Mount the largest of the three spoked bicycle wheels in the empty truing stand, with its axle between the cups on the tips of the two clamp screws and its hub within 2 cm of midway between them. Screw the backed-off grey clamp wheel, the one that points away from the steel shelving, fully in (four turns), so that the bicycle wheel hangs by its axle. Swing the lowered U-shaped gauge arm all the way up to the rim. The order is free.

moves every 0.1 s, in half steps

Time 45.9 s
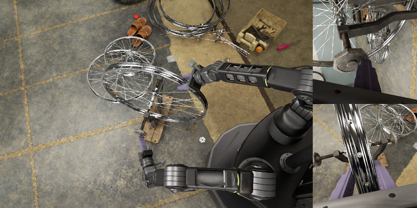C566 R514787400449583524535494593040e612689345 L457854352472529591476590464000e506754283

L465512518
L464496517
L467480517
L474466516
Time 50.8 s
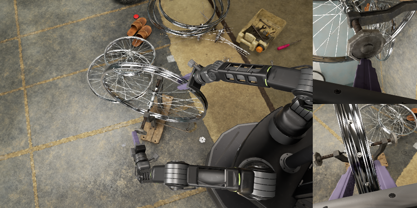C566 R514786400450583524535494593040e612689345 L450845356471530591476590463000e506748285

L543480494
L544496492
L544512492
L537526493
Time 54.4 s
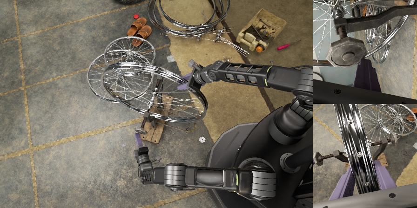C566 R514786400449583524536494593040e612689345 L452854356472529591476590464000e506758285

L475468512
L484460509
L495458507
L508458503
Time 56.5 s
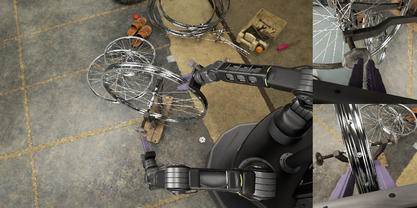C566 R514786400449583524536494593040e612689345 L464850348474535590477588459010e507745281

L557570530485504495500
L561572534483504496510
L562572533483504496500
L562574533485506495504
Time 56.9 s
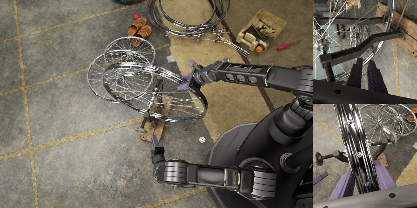C566 R514786400449583524536494593040e612689345 L477866355478546586478583449013e506752287

L561576534485506495500
L559574535485504495504
L561572534483504496500
L562572533483504496503e513538550
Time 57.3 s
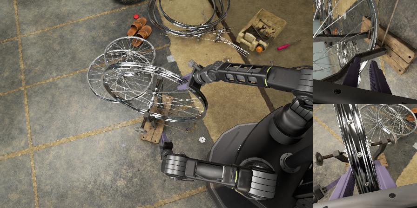C566 R514786400449583524536494593040e612689345 L490883363484557581479578441021e507761296

L561574531483504496500
L562574533485504495504
L559572533485504495500
L559572533483504496503
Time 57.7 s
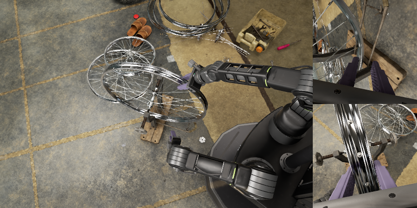C566 R514786400450583524536494593040e612689345 L504900370488566574479571433028e511772306

L558572534483506496500
L555570534485504495500
L547566533486502496500
L537562534490502498503
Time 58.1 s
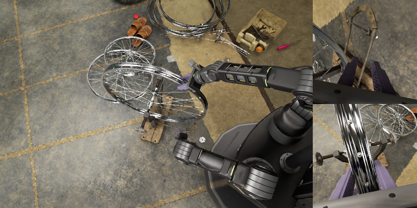C566 R514786400450583524536494593040e612689345 L515916378493574566479564426031e519783314

L522556536493502498500e538554524
L511550536e539552519
L504540531e534548507
L500530524499500501500
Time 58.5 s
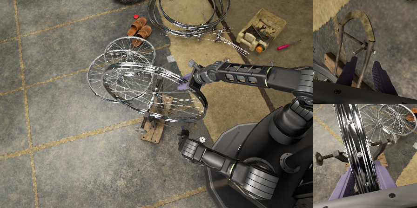C566 R514786400450583524536494593040e612689345 L519928386495576564479562424034e527795318

L496518517
L498510510
L498504504500500500500
hold
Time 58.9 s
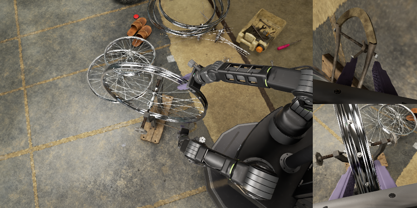C566 R514786400450583524536494593040e612689345 L518931388495577564479562424034e530799318

L500498500
L501498499500500500466
hold
L500498500
hold
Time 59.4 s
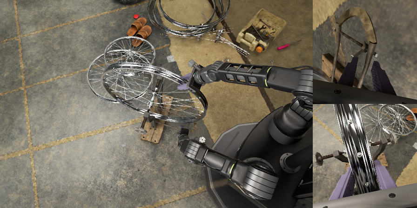C566 R514786400450583524536494593040e611689345 L518931388495577564479562424026e530799318

hold
hold
hold
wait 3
L501494504
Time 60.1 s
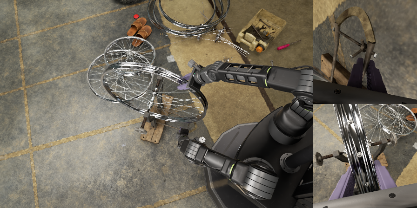C566 R514786400450583524536494593040e612689345 L518932388495577563479561424010e530799318

R506494500 L501490504500500497500
R506492500 L501484504500500494500
R507490499 L501478504499500493500
L501476504498500491500
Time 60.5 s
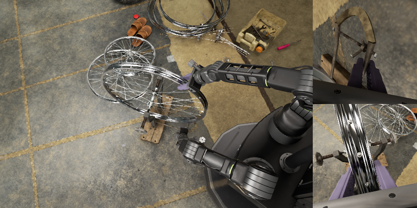C566 R514787400449583524536494593040e612689345 L518930388498578562482561423010e528797317

R507488499 L500476506499500490500
Re500500494 L500474506499500490500
L498466504499500490500
L498466504499500490500
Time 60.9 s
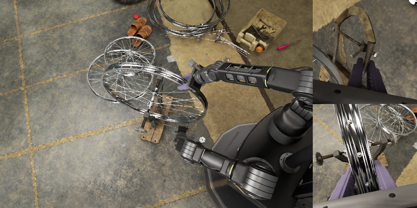C566 R514786400450583524536494593040e612689344 L518925388505580560487560421011e525793317

L498472504499500490500
L497474506499500490500
L497472506499500490500
L497472506499500490500
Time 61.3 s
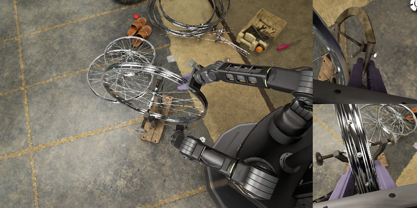C566 R514786400450583524536494593040e612689344 L517921388511581558492559420010e524788319

L497474506499500490500
L497476506500500492500
L496478504499500493500
L496478504499500493500
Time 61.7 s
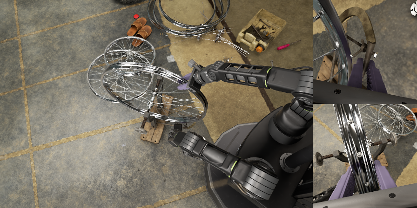C566 R514786400450583524536494593040e612689344 L517919388516581556496557418011e525785323

L496474504500500492500
L494470505502500493500
R507488499 L493472507502500496500
L492474510
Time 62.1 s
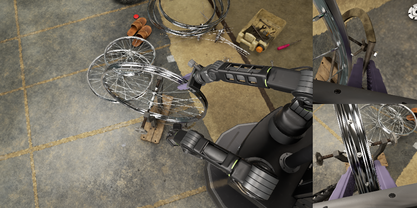C566 R514786400450583524536494593040e612689344 L517918388520581555497556417011e526785324

hold
hold
L490474509
L490472509503498497500
L490470509
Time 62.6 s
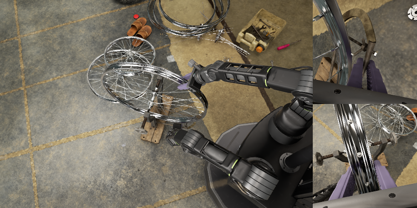C566 R514786400450583524535494593040e612689344 L517918388521582554497556417011e526784325

L488470511503498497500
L488470511504496496500
hold
hold
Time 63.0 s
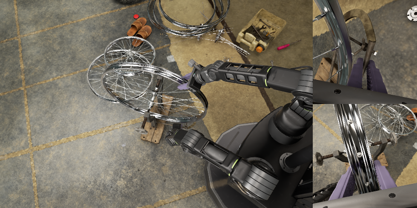C566 R514786400450583524535494593040e612689344 L517917387522581554498556417011e526784325

R503492497 L491478514506496503500
R501496499 L494486514507496507500
L496492514507496507500
R501496499499504501530 L501504513507498507512
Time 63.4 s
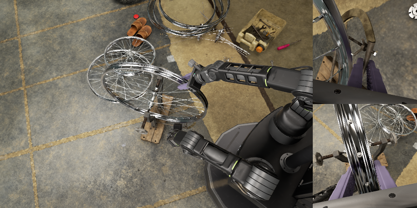C566 R514786400450583524535494593040e611689344 L517917388517581556496557418011e525784324

L501506513505498506500
hold
hold
R501500499
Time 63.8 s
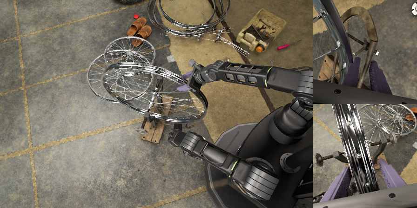C566 R514786400450583524537495593064e611689344 L516918389515581557496558419021e525785323

hold
R501498499
hold
R501496499
R506490497 L503492500
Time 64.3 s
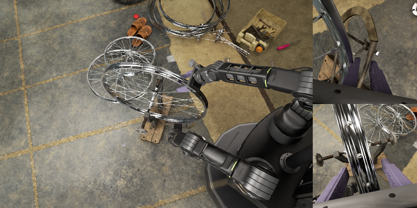C566 R514786400450583524537495593070e611689344 L516918389515581557496558419021e525785322

R512482495500500500507 L503484494500502500507e486486491
R519470491 L495470483e474470480
R526458487500500500514 L489456473501500501519e467454476
R535444485e543490469 L489446461e464442473
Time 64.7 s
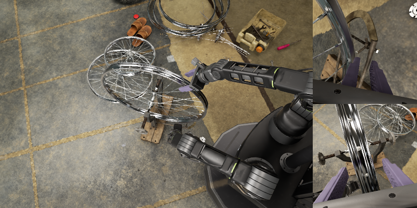C566 R518780398449583524537495593078e617687341 L516912386515581557495559419023e520778319

R539438483500500500511e545498457 L491442454500500500532
R533442483e540500461 L492444459
R528452486e532500473 L493452466500500500521
R522466491e523498484 L495466477
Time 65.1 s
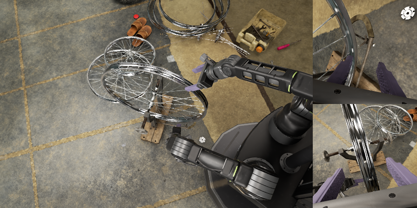C566 R525768395449583524537496593089e627686333 L513900377515581557495559419056e513765312

R514478495e513500491 L498480486
R507490499e504500496 L500490492
Re500502500 L500496497
R501498499
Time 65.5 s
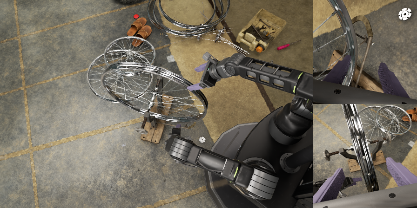C566 R526766394449583524537495593089e629686332 L513898375515581557495559419059e512763311

hold
hold
hold
hold
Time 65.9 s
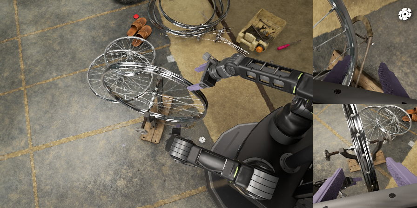C566 R526765394450583524537495593089e629687332 L513898375515581557495559419059e513763311

hold
R500502503 L501506504500500500495
R497506503500500500497 L504514510500500500481
R493514504 L506526519
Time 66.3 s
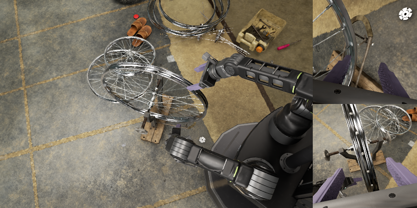C566 R526766394450583524537495593089e628687332 L513900376515581557496559419057e513765312

R488520505 L507534526501500501471
R483528510 L510544532
R480534510499498501489 L511548536501500501486
R477538510 L511546533
